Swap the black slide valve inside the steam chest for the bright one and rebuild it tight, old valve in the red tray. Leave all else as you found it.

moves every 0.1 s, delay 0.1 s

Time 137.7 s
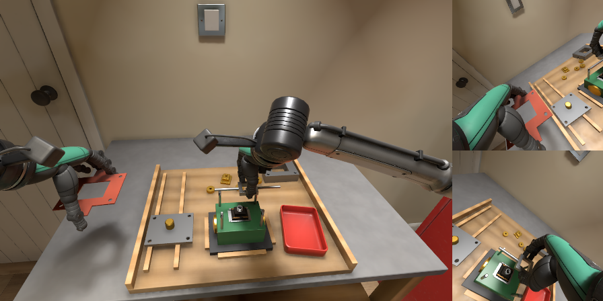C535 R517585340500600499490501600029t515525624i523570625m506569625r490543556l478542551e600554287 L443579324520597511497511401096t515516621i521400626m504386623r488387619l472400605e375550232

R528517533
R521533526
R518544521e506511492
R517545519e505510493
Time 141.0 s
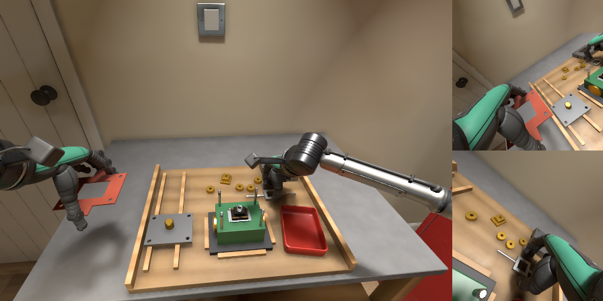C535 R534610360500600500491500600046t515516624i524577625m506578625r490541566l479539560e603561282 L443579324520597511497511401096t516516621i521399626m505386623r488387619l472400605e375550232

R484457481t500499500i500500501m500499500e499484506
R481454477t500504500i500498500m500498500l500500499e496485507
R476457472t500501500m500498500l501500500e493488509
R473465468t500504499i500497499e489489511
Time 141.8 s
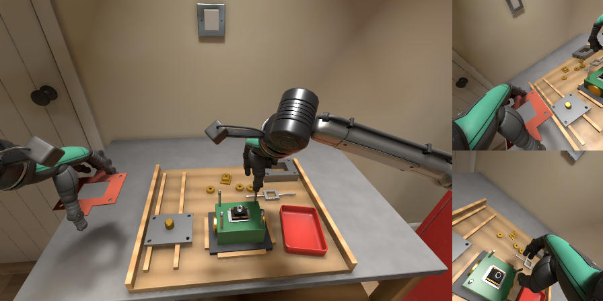C535 R515586337500600500491500600037t515521624i524573625m506573625r490541566l479539560e597555289 L443579324520597511497511401096t516516621i521399626m505386623r488387619l472400605e375550232

R489510486
hold
hold
hold
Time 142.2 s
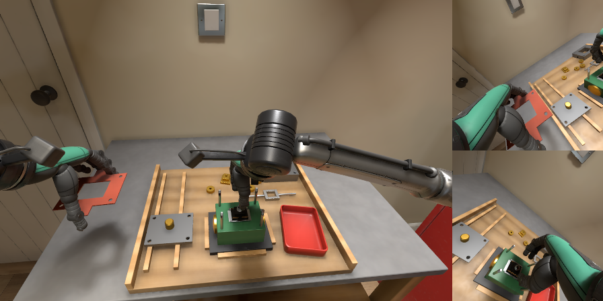C535 R511589332501600500491500600037t515520624i524573625m506573625r490541566l479539560e595556290 L443579324520597511497511401096t516516621i521399626m505386623r488387619l472400605e375550232

R500508500
R500516500
R501521500
R501520501
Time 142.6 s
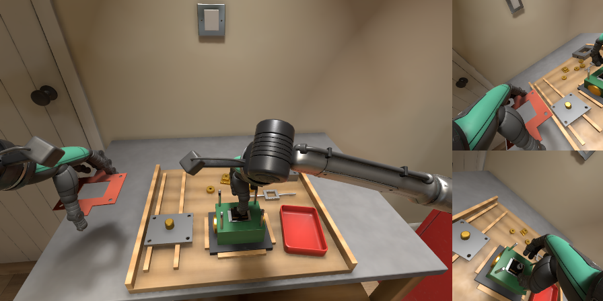C535 R511593332501600500491500600037t515520624i524573625m506573625r490541566l479539560e595558289 L443579324520597511497511401096t516516621i521399626m505386623r488387619l472400605e375550232

R500517500
R500513500
R500507500
hold
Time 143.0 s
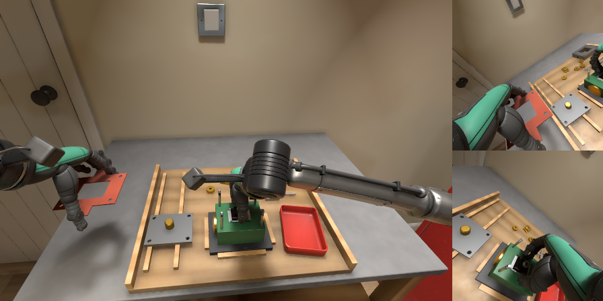C535 R511600332501600500491500600037t515520624i524573625m506573625r490541566l479539560e596561288 L443579324520597511497511401096t516516621i521399626m505386623r488387619l472400605e375550232

hold
Rt500502500i500498500m500497500 Lt497491502i500505501m501510502
Rt500508500i500492500m500492500
Rt500511500i500489500m500488500
Rt500511500i500489500m500488500
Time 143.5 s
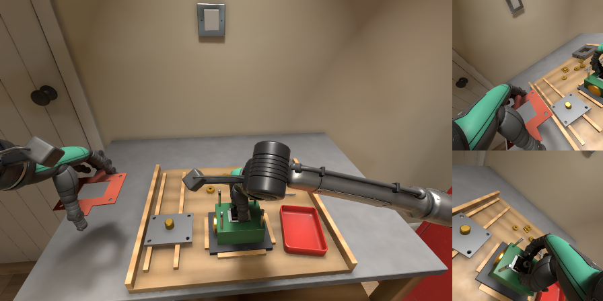C535 R511600332500600500491500600028t515525624i524568625m506568625r490541566l479539560e596561288 L443579324520597511497511401096t516516621i521400626m505386623r488387619l472400605e375550232

Rt500510500i500493500m500495500
Rt500498500i500495500m500500499
Rt500502498i500499499m500496498
Rt501507498i499497499m500494498r500500498l500501498
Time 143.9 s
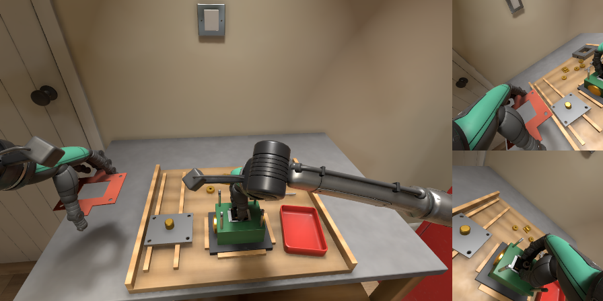C535 R511600333500600500491500600018t515529625i524561626m506563626r490541566l479539560e596561288 L443579324520597511497511401096t516516621i521400626m505386623r488387619l472400605e375550232

Rt501512497i499496498m500493498r500500497l500500497
hold
Rt501512497i499495498m499492497r500500497l501500497
Rr500500497
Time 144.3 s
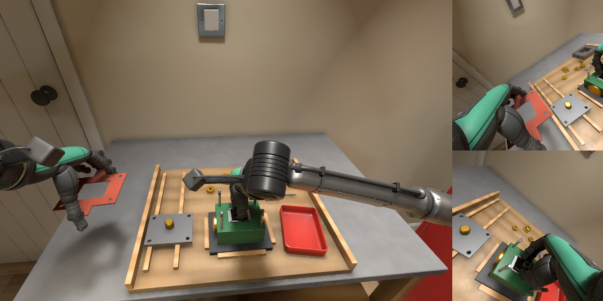C535 R511600333501600500491500600017t515530624i524561625m507563626r490541563l479539557e596561288 L443579324520597511497511401096t516516621i521400626m505386623r488387619l472400605e375550232

Ri499495499l501501498
Rm500492497r500500497l500500498
hold
Rr500501497l500500498
R500498499
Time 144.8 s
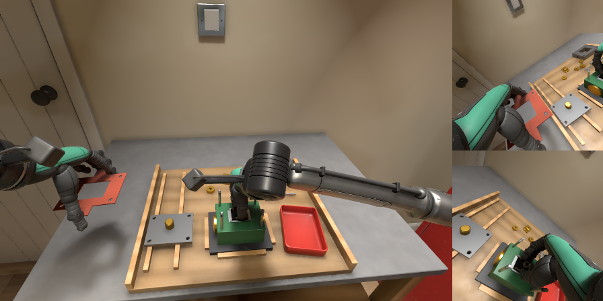C535 R511600333500600500491500600016t515530624i523561625m506563626r490541559l479539553e596561288 L443579324520597511497511401096t516516621i521400626m505386623r488387619l472400605e375550232

R500497499
R500494500r499501499l500501499
R501490500e501493501
R504483499e503490501
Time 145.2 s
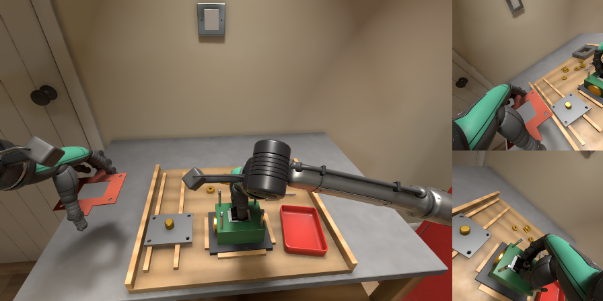C535 R511599332500600500491500600016t515530624i523561626m506563626r490542557l479540552e596560288 L443579324520597511497511401096t516516621i521400626m505386623r488387619l472400605e375550232

R509476499r500501499l500501499e507488499
R518471500
R527470500
R537483500
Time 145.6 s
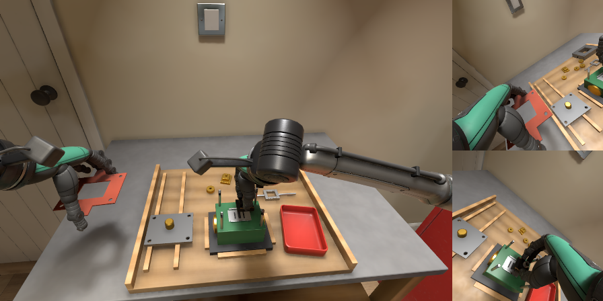C535 R516589332500600500491500600016t515530624i523561626m506563626r490543556l478541551e601555286 L443579324520597511497511401096t516516621i521400626m505386623r488387619l472400605e375550232

R543500499
R543516499
R540525499
R537529500
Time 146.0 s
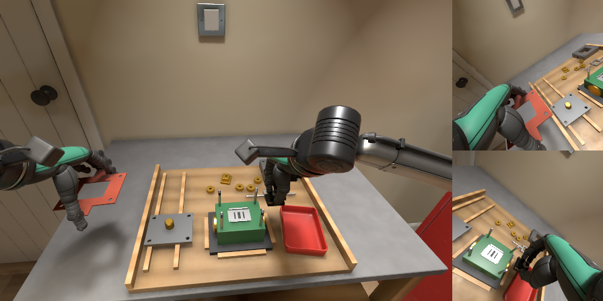C535 R533590332500600500491500600016t515530624i523561626m506563626r490543556l478542551e614554272 L443579324520597511497511401096t516516621i521400626m505386623r488387619l472400605e375550232

R535528499
R529522499
R521516499
R511508500
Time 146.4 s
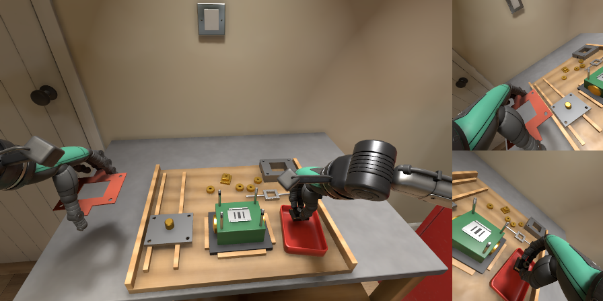C535 R546601332500600500491500600016t515530624i523561626m506563626r490543556l478541551e621553261 L443579324520597511497511401096t516516621i521400626m505386623r488387619l472400605e375550232

hold
hold
hold
R500508501
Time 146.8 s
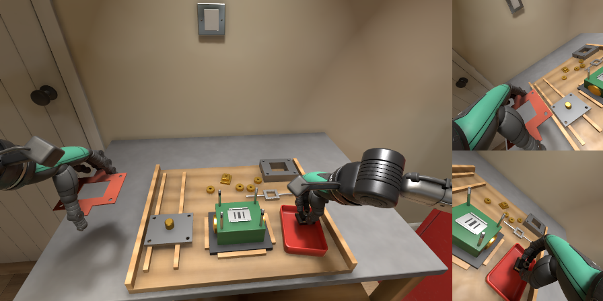C535 R548602332500600500491500600016t515530624i523561626m506563626r490543556l478541551e622553261 L443579324520597511497511401096t516516621i521400626m505386623r488387619l472400605e375550232

R500517502
R500522501e498503502
R499521500
R499517500
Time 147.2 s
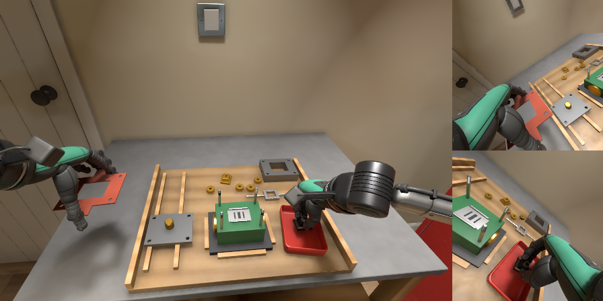C535 R548609332501600500491500600016t515530624i523561626m506563626r490543556l478541551e622554261 L443579324520597511497511401096t516516621i521400626m505386623r488387619l472400605e375550232

R500513499
R500506500
R500502500t501508498i500496499m500493498
Rt500503499i500499499m500498499
